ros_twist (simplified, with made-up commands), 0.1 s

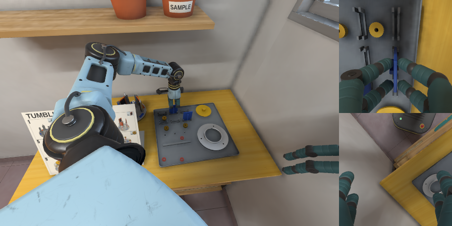R 402 -98 1161, 0 0 -100, -29 96 0, 112, tips 19 -66 131, 19 66 131, -19 66 131, -19 -66 131. L 468 451 902, 0 0 -100, 52 85 0, 5, tips 19 10 131, 19 -11 131, -19 -11 131, -19 11 131. Base. Head 49 50. Camera 104 60 1468, 42 49 -77, 76 -65 0

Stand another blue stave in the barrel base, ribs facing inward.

right_twist: {linear: {x: 0.000, y: 0.000, z: 0.000}, angular: {x: 0.00, y: 0.00, z: 0.00}}
right_gripper: {position: 0.112}
right_thumb: {thumb_x: 0.000, thumb_y: 0.000, thumb_z: 0.000}
right_index: {index_x: 0.000, index_y: 0.000, index_z: 0.000}
right_middle: {middle_x: 0.000, middle_y: 0.000, middle_z: 0.000}
right_ring: {ring_x: 0.000, ring_y: 0.000, ring_z: 0.000}
left_twist: {linear: {x: -0.001, y: 0.005, z: 0.004}, angular: {x: 0.00, y: 0.00, z: 0.00}}
left_gripper: {position: 0.000}
left_thumb: {thumb_x: 0.000, thumb_y: -0.012, thumb_z: 0.000}
left_index: {index_x: 0.000, index_y: 0.012, index_z: 0.000}
left_middle: {middle_x: 0.000, middle_y: 0.012, middle_z: 0.000}
left_ring: {ring_x: 0.000, ring_y: -0.012, ring_z: 0.000}
cmd_vel: {linear: {x: 0.000, y: 0.000}, angular: {z: 0.00}}
head: {pan: 0.00, tilt: 0.00}
